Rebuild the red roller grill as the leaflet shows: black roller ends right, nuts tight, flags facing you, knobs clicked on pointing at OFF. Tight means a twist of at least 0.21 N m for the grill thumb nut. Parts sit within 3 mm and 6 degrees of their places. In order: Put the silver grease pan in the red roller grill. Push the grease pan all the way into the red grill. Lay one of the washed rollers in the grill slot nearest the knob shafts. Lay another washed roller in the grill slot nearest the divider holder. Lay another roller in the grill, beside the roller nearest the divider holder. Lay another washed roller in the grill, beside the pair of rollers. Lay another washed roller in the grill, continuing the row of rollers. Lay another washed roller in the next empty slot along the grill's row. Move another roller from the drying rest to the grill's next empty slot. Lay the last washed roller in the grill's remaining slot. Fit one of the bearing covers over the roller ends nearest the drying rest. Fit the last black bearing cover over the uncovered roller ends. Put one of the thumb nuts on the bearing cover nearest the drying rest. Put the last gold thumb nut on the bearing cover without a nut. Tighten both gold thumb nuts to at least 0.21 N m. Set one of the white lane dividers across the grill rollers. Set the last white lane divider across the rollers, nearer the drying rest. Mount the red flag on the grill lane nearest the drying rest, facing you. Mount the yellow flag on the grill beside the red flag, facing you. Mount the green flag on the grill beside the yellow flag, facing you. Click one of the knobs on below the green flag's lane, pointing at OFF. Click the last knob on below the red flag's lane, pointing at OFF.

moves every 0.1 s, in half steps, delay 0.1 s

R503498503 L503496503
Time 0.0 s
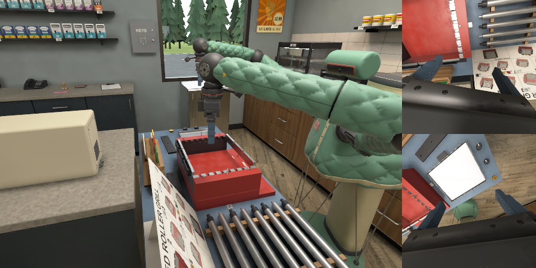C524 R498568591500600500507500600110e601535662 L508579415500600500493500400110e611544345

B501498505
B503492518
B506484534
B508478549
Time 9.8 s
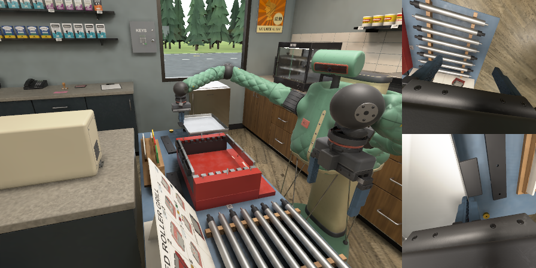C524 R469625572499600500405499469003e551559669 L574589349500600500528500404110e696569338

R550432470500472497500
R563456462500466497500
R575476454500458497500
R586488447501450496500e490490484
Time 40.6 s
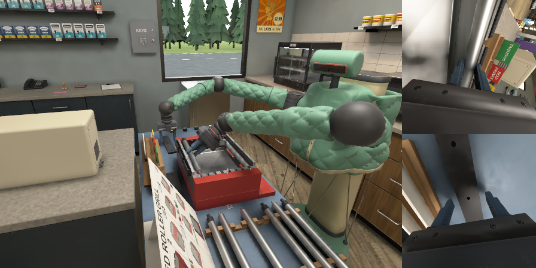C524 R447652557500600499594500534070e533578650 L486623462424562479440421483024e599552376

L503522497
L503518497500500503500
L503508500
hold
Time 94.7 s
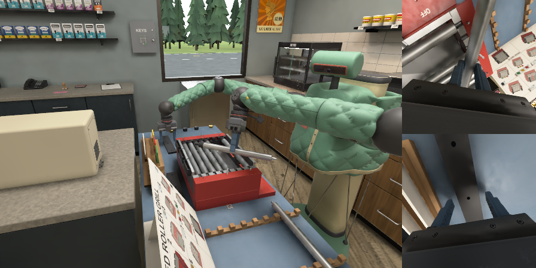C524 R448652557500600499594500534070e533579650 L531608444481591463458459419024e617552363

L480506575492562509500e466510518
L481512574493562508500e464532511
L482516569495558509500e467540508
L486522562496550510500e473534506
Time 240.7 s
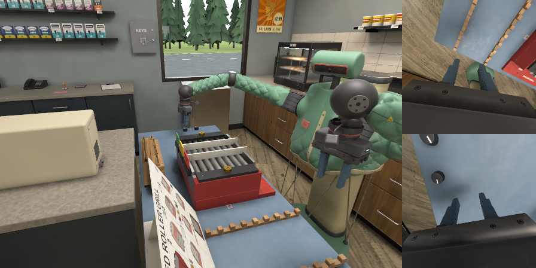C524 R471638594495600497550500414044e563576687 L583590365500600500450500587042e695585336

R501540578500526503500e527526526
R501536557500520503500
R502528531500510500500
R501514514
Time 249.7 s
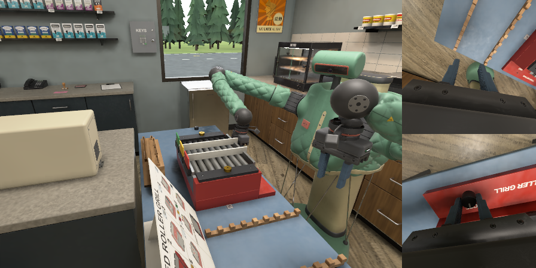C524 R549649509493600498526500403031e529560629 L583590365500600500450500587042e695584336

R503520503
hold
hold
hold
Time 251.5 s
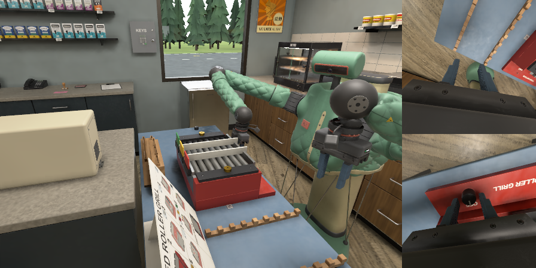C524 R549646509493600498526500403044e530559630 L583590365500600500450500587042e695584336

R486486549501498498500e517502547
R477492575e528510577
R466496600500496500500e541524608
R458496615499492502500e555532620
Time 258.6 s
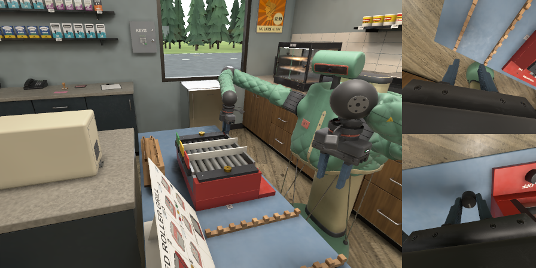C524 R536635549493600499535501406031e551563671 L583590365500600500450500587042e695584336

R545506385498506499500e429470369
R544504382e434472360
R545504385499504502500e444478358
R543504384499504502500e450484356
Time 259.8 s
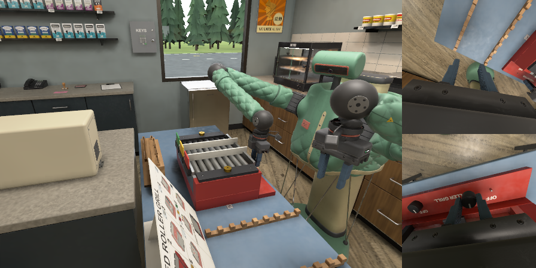C524 R563640467494600499526501404031e525550582 L583590364500600500450500587042e694584336

R514498457
R506496481
hold
R500498503
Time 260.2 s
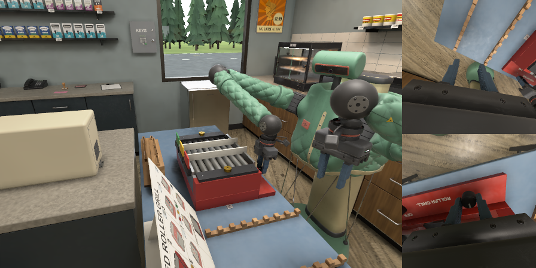C524 R567641456493600499526501404031e526551570 L583590365500600500450500587042e694584336

hold
hold
hold
hold
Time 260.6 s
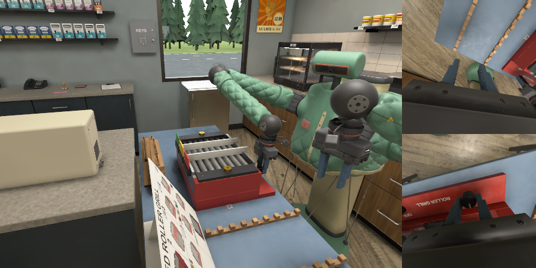C524 R567641456493600498526500404031e526551570 L583590365500600500450500587042e694584336

R500496506
hold
hold
hold
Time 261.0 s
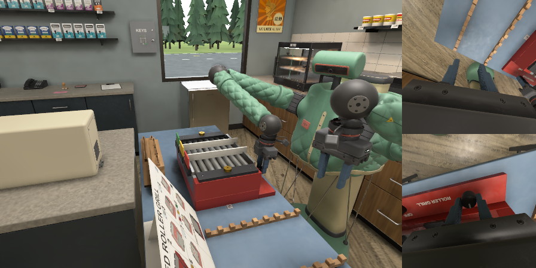C524 R566640457493600498526500404031e526551571 L583590365500600500450500587042e694584336

R493514499500502500500
R484530497500504500500
R486532498
R494524500
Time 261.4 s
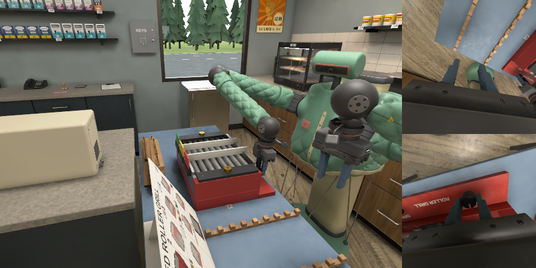C524 R565643456493600499525501403031e525553570 L583590365500600500450500587042e694584336

R500512503
hold
hold
hold
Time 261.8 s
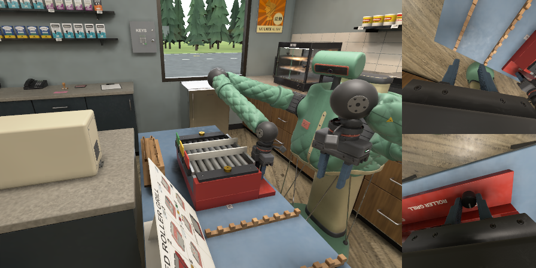C524 R564648456493600499525500403031e525555570 L583590365500600500450500587042e694584336

hold
R502502501
R502506501
R502508501
R502508504
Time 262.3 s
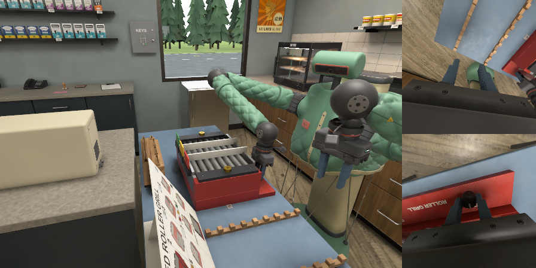C524 R564648456493600499525500403031e525556569 L583590365500600500450500587042e694584336

R502508504
R502512501
R502516501
R503520503e498514487
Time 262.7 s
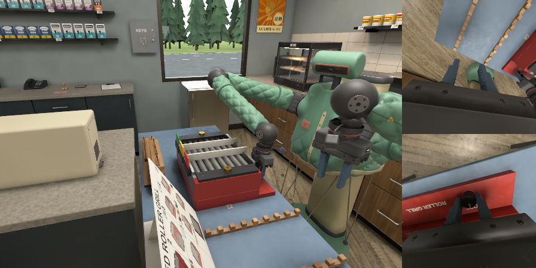C524 R564650456493600499525500403031e524556569 L583590365500600500450500587042e694584336

Re498512487
hold
R502518504
hold
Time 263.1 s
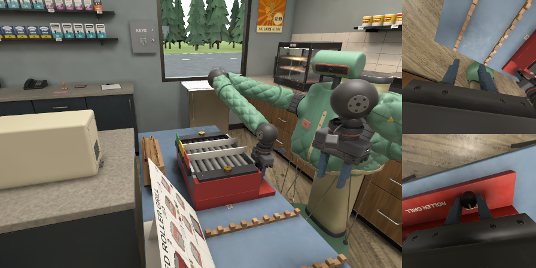C524 R564650456493600498525500403031e525555569 L583590365500600500450500587042e694584336

R502516504
R502508504
R502502504500500500513
R502500504
hold
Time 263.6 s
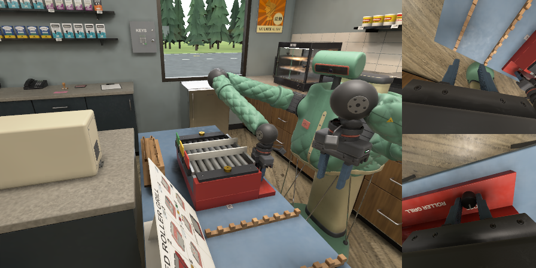C524 R564650456493600498525500403034e525556569 L583590364500600500450500587042e694584336

R503498503
hold
hold
hold
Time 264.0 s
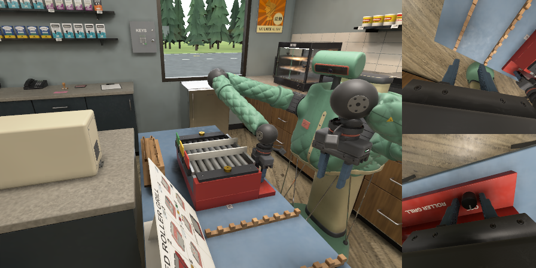C524 R564650456493600498525500403044e525556569 L583590365500600500450500587042e694584336

R500476503
R500454506
R498452517
R494462537
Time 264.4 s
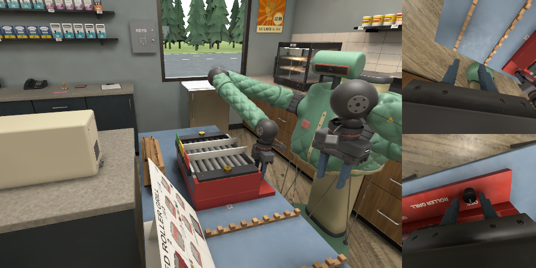C524 R564644457493600498525500403044e525553570 L583590365500600500450500587042e694584336

R486460568500500497500
R479454594e501486596
R476450609e506482614
R475446616501500498500e511488624
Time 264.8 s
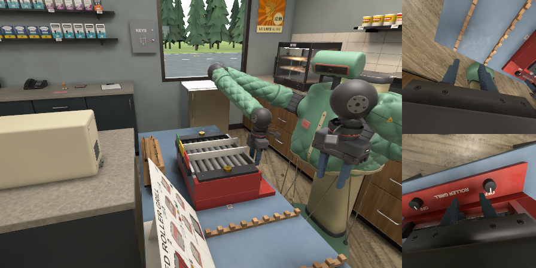C524 R560636472494600498525500403044e526549586 L583590365500600500450500587042e694584336

R475446616e517494626
R477448615503500497500e523498626
R474446618e529502628
R473446617e536506627
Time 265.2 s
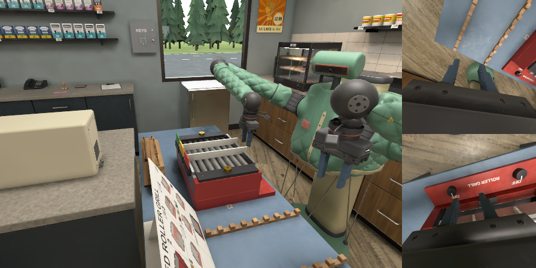C524 R555624497495600498525500403044e530546616 L583590365500600500450500587042e695585336

R474446621501500498500e544510626
R474446621503500497500e548516624
R474446618e553518618
R474446618501500498500e559522612
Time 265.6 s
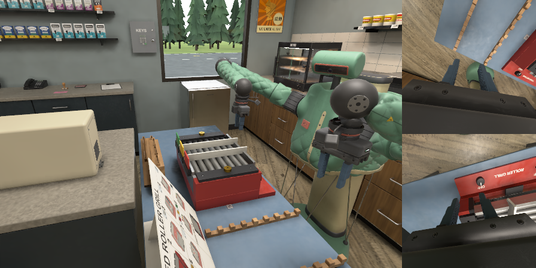C524 R550614520497600499525500403044e541548646 L583590365500600500450500587042e695584336

R474446618503500497500e561528609
R474446618e562530599
R474448615e563534592
R474446618501500498500e567536588
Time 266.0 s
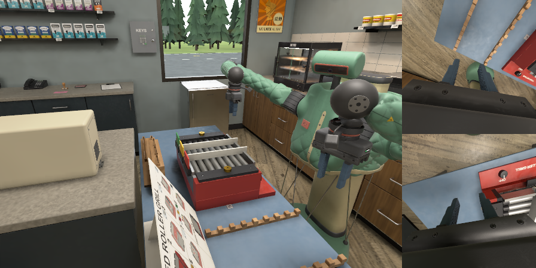C524 R543602548498600499525500403044e556553671 L583590365500600500450500587042e695585336

R476450612e562536572
R478454598501500498500e551530555
R482466572
R489478546501500498500
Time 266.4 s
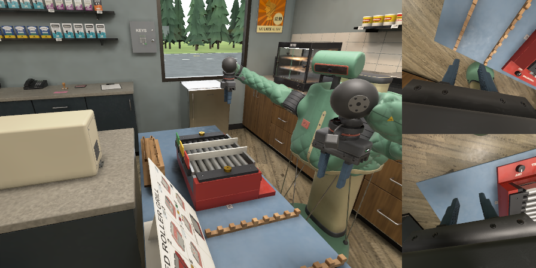C524 R538591571499600499525499403044e571561689 L583590365500600500450500587042e695585336

R495488524
hold
hold
hold
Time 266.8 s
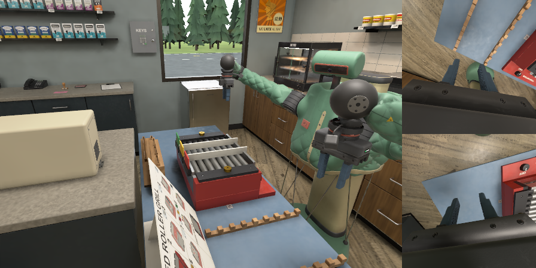C524 R537590575500600499525499403044e574564693 L583590365500600500450500587042e695585336

hold
hold
hold
hold
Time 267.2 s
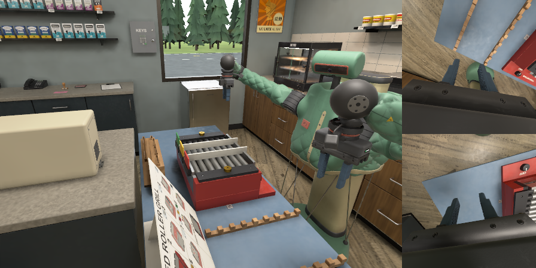C524 R537590575500600500525500403044e574564693 L583590365500600500450500587042e695585336

hold
hold
hold
hold
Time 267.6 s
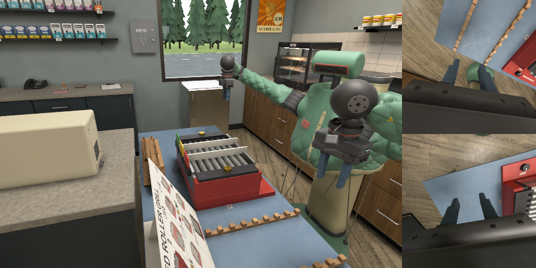C524 R537590575500600500525500403044e574564693 L583590365500600500450500587042e695585336

done
